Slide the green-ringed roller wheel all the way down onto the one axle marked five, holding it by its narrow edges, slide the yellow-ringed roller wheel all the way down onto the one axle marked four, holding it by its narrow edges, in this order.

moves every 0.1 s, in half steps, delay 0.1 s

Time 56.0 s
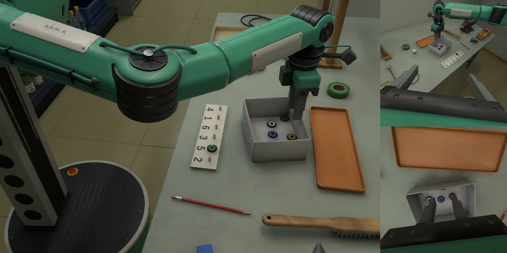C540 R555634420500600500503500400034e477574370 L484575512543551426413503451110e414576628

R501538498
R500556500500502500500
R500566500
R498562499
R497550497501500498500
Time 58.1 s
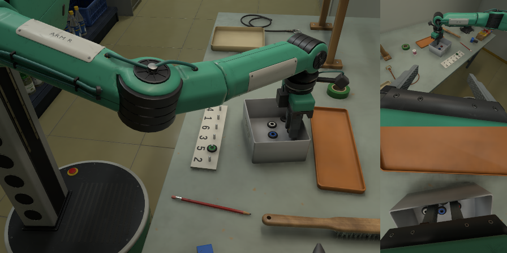C540 R554644421501600500501500400024e476580370 L484575512543551426413502451110e414576628

R426428547
R404458562
R393484572
R393500574
R395514573
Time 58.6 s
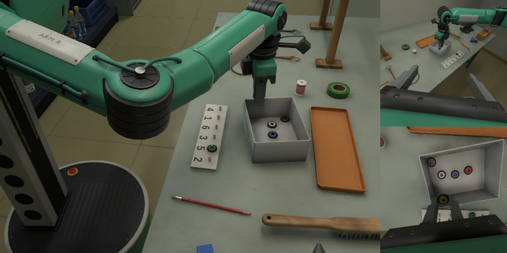C540 R528634439501600499501499400024e474579364 L484575512543551426413503451110e415576628

R402526567502500501500
R423540552
R448550535
R471546518
R489532506
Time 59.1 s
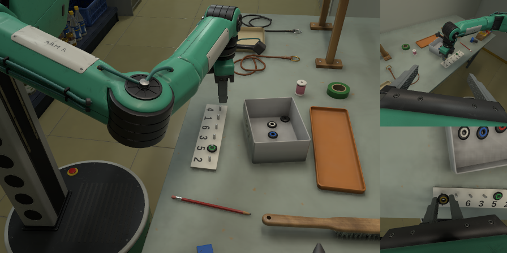C540 R513645450500600500501500400024e473586367 L484575512543551426413503451110e415576628

R496516500
hold
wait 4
R499498497
hold
hold
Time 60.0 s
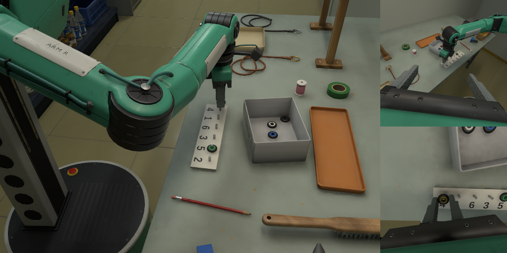C540 R513646450500600500501500400024e473587367 L484575512543551426413503451110e415576628

R499500497
R496502498
R494506499
R496510500
R498510499
R498508499
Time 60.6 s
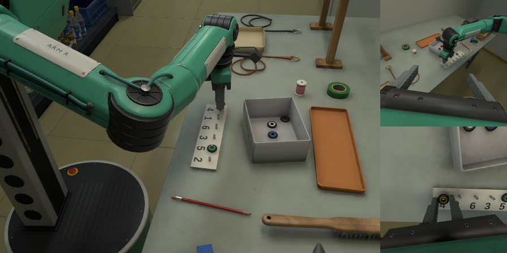C540 R513648450500600500501500400024e472588367 L484575512543551426413503451110e415576628

R498506499
R498506499
R499510497
R499514497
R499512497
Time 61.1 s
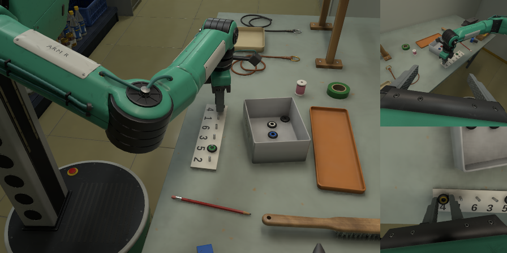C540 R513651450500600500501500400024e472589367 L484575512543551426413503451110e415576628

R498508499
R498508499
hold
hold
hold
R498502499500500500510
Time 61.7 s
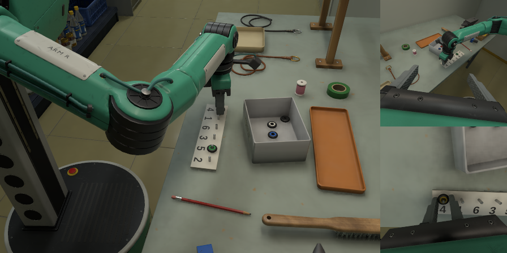C540 R513652450500600500501500400024e472590368 L483575512543551426413503451110e415576628

hold
R496498498
R496484498
R498462499502500496505
R501438498506500485500
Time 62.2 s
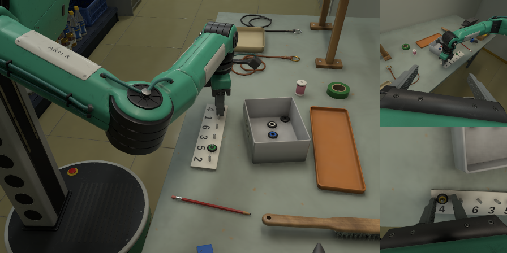C540 R513649450501600500501500400039e472588367 L484575512543551426413503451110e415576628

R499426497510500472509
R493420497514500462500
R489418495515500461500
R482430492511500470500
R479446493508500482500e486490472
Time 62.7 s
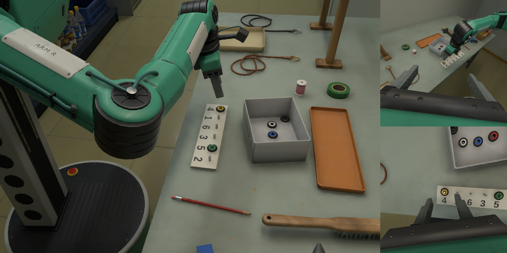C540 R511631450528595509502509400048e468581356 L483575512543551426413503451110e415576628

R481464494e491496485
R485478494501500498500
R493488497
hold
hold
